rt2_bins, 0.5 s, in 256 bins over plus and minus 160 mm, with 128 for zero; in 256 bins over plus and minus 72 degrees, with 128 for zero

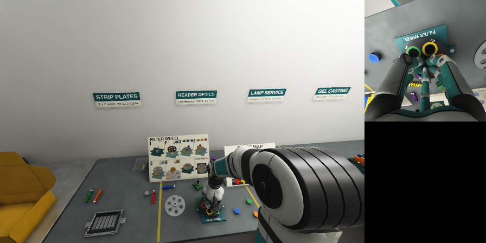R 425 -18 901, -1 0 -100, 93 38 -1, 12, tips 0 -14 145, 14 -3 146, 8 11 146, -8 11 146, -13 -3 146. Base. Head -6 27. Camera 32 178 1602, 89 -9 -45, -10 -100 0

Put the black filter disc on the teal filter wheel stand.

0 127 128 128 128 128 128 225 129 115 134 144 124 136 137 139 134 119 137 133 111 125 135 128 128 128 128 128
